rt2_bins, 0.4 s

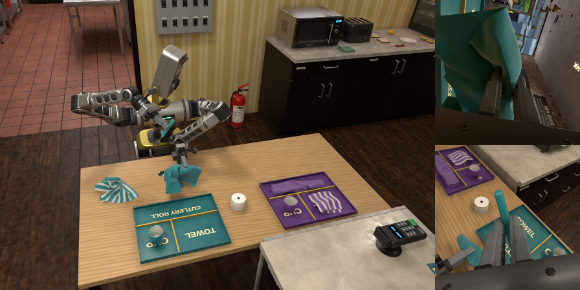R 492 -47 394, 62 61 -49, 78 -50 38, 8. L 477 36 137, 100 0 -4, 4 0 100, 15. Base. Camera 1707 -229 1178, -77 26 -58, 29 95 4

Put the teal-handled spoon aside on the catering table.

0 149 101 104 82 145 143 243 125 134 130 128 128 128 233 128 128 128
